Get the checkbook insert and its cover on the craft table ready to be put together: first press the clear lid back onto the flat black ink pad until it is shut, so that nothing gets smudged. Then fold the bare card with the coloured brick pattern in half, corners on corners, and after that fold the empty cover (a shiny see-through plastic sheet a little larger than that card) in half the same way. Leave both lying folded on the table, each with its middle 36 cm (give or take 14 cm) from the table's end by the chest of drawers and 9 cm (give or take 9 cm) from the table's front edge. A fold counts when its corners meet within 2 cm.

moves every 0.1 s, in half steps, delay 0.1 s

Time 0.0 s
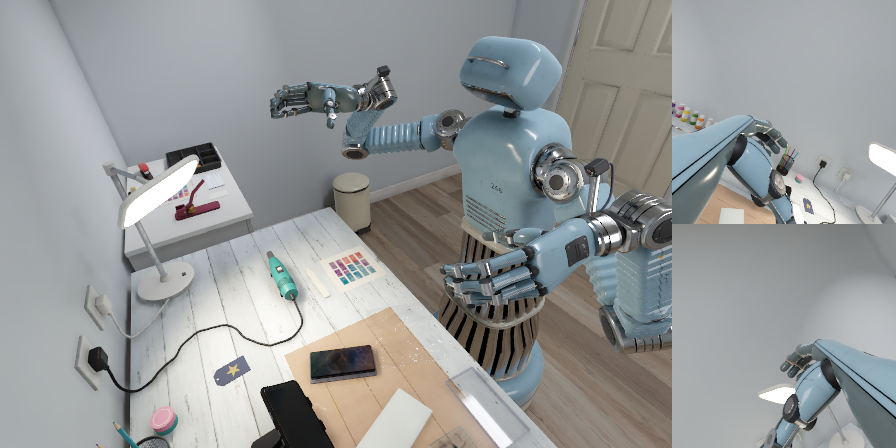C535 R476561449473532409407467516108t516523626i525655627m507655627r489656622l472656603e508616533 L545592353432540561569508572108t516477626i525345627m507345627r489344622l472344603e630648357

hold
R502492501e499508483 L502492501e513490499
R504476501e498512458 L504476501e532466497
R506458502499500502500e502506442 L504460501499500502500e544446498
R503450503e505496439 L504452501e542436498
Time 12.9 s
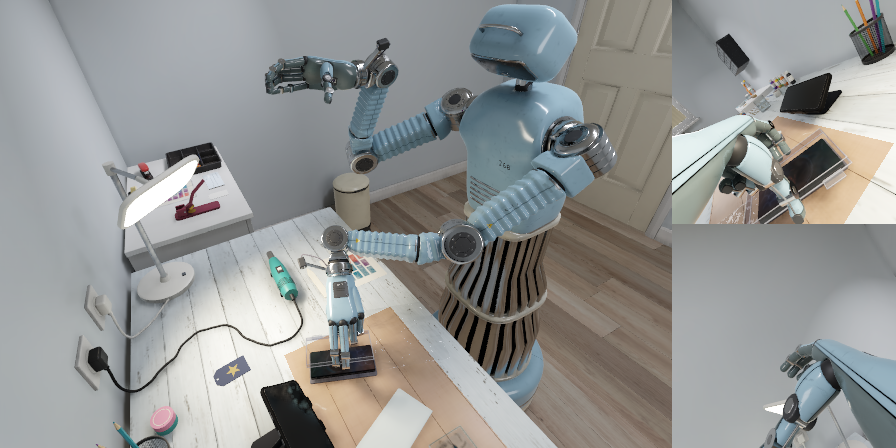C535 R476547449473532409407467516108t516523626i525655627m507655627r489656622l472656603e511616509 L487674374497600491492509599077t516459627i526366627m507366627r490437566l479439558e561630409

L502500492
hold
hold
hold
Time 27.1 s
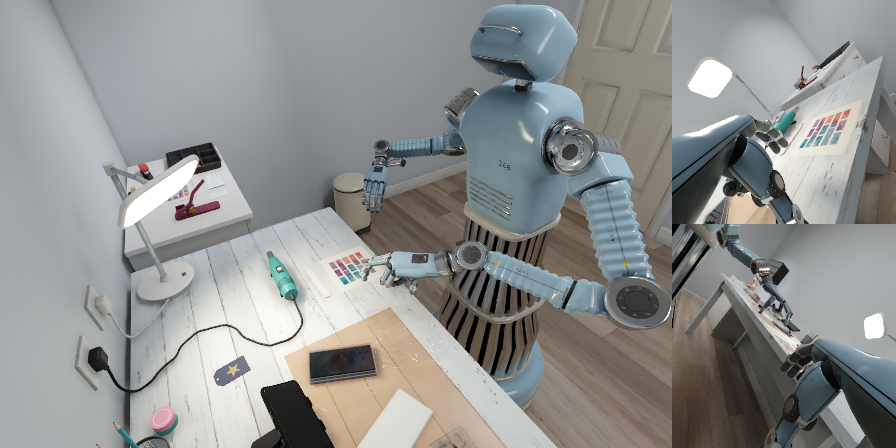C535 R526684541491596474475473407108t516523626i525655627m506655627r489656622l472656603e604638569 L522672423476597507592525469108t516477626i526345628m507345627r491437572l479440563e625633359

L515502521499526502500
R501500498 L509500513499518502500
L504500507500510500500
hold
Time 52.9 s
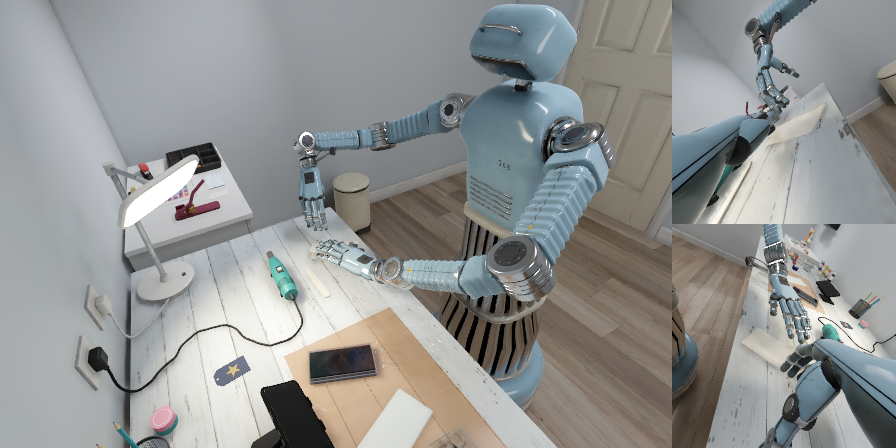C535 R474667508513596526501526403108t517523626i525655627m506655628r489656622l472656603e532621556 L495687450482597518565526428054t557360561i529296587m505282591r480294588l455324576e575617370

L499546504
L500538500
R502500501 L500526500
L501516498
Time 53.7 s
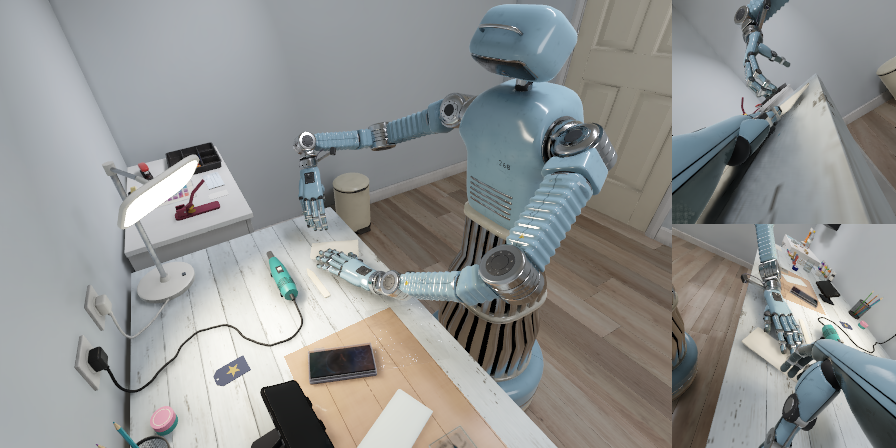C535 R474667507513596526501526403108t517523626i525655627m506655628r489656622l472656603e532622556 L494698451480596519565527429056t557360561i529295585m505281589r480294587l455324576e576626376

Lm499503504r500500501
Li500502504m499503504
R496504493500502500500 Lm499503504
R489518474500508500500 Lm500503505
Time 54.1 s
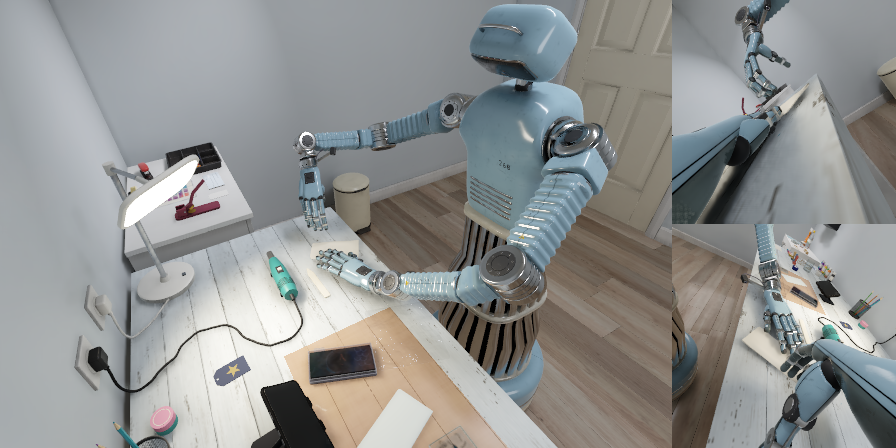C535 R474667507513596526501526403108t517523626i525655627m506655628r489656622l472656603e532622556 L494698451480596519565528429055t557360561i529295586m505281590r480294588l455324576e576627376

R483532464500512500500 Li500502504
R487538473500510500500
R493540488500506500500 Lm500502505
R499542496
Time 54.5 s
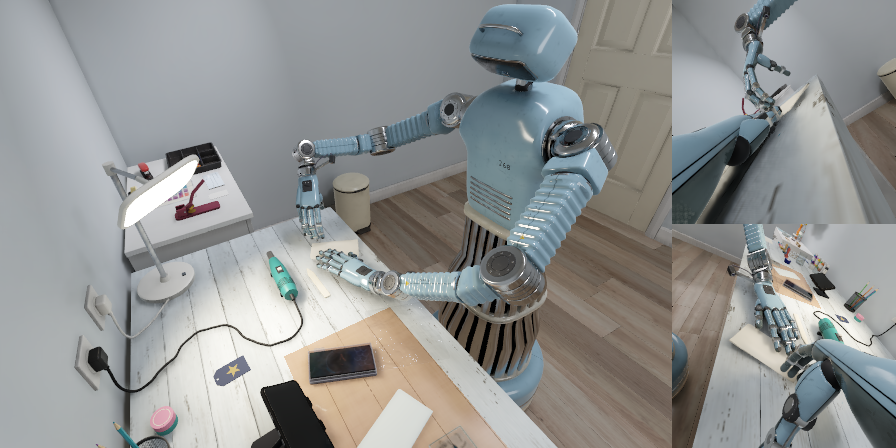C535 R472672502515596525494526404108t517523626i525655627m506655628r489656622l472656603e531625553 L494698451479596519565528429055t557360561i529295586m504282590r480294588l455324576e576627376

R501536498 Lm500503505
R501526502 Li500502504
R501510504m499503501
R501484502 Li501502503m501503505
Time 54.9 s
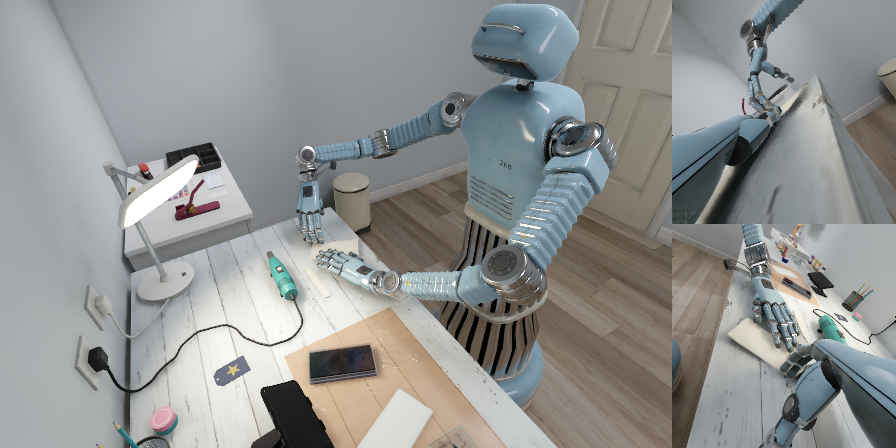C535 R471677501514597522493523403108t517523626i525654627m508653626r489655622l472656603e532627551 L494698451479596519565528429054t557360561i529296587m504282591r480294588l455324576e576627376

R512466501i500501500m498504501r500502500
R536468498m499501500r500501500 L501506498i500503503m501503505
R549490497
R535516500m501499500r500499500
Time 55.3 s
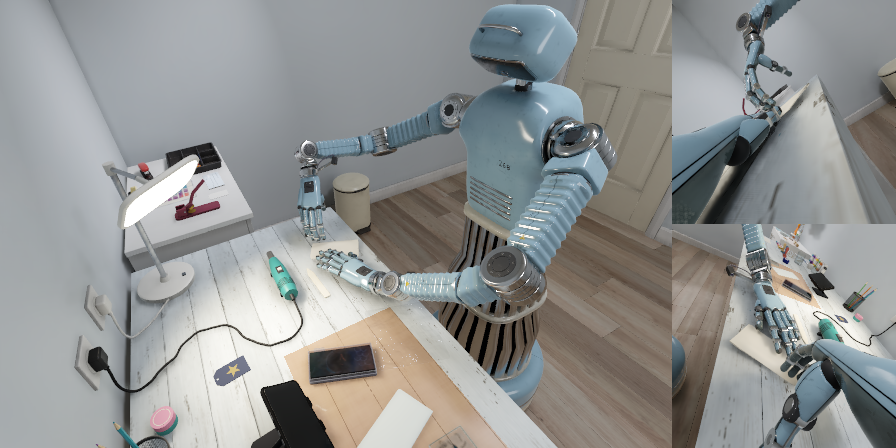C535 R475672501515596524494525403108t517523626i525656627m506657627r489657622l472656603e534625555 L494698451479596520564528429054t557360561i530296587m505282592r480294588l455324576e576627376

R516532501i500499500
R504540499
R501534498
R503526503 Li500501502
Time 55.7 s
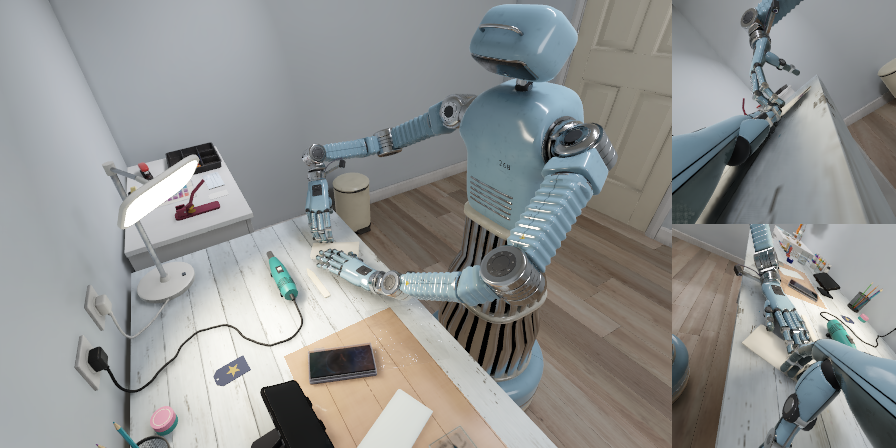C535 R479676500515596523493525403108t517523626i525654627m507654627r489656622l472656603e538628557 L494698451479596519565528429054t557360561i529297587m505282592r480294588l455324576e576627376

R503508503i499502500m499503501 L501508498497500497500m500502504
R503482503
R514464502i500502500 Li501501502
R540468497
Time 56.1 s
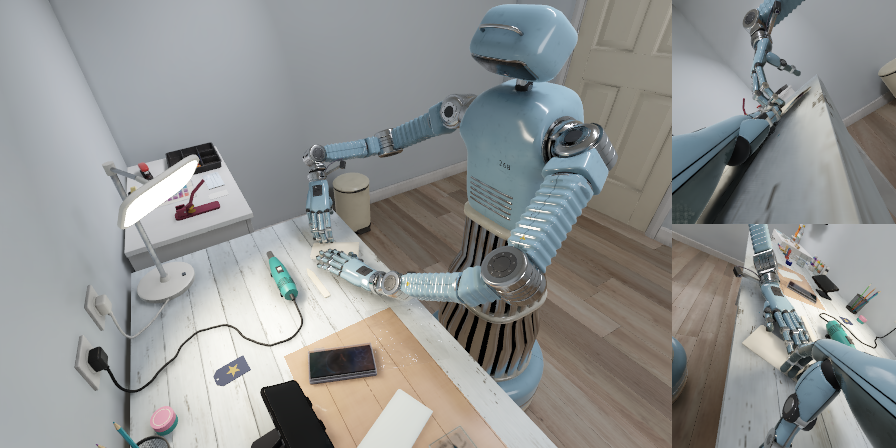C535 R480675500515596523493524403108t517523626i525655627m506655627r489656622l472656603e538628557 L494698451479596520565529429054t557360561i529296587m505282591r480294588l455324576e576627376

R555492497i500499500
R540516499i500499500m500499500
R519532499 L501506498
R509540498 Lm499503504
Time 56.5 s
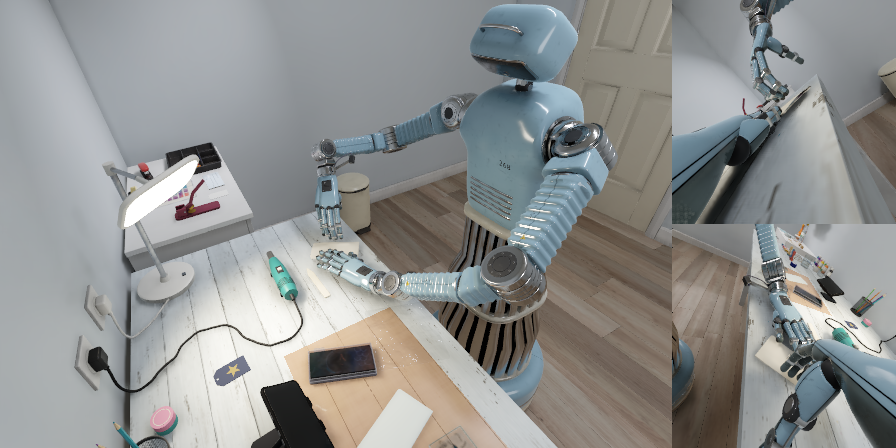C535 R488673500515596525493526404108t517523626i525655627m506656627r489656622l472656603e543628562 L494698451479596519565528429054t557360561i529296587m505282591r480294588l455324576e576627376

R502536499
Rm500502501 Li500501503m499503504
R503512503i500502500
R503480503r500501500
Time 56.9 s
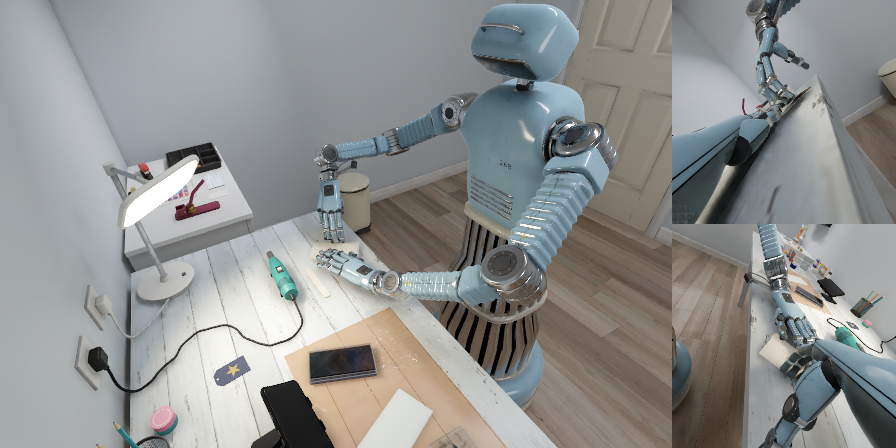C535 R489676500514597521493522403108t517523626i525653628m507653626r489655622l472656603e545630562 L494698451479596519564528429054t557360561i529296587m504282591r480294588l455324576e576627376

R502456501i500502499m500503501r500501500 L499506498
R501450498m500501500
R499466502 L501506498
R499486502m500499500
